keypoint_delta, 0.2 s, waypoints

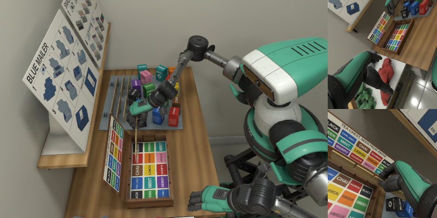R -125 857 827, -17 98 -5, -99 -17 -4, 0, tips 15 40 124, 24 52 125, 6 53 125, -10 42 56, -22 42 51. L 138 779 408, 0 100 1, 85 0 -53, 96, tips 15 12 123, 21 -106 124, 4 -106 125, -13 -107 122, -28 -104 102. Base. Camera 1026, -1 68 74, 100 1 0

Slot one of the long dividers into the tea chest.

R515516444497499500497499500t509548465i492472483m498476483r500500500l500500500 L500500500 B500500500
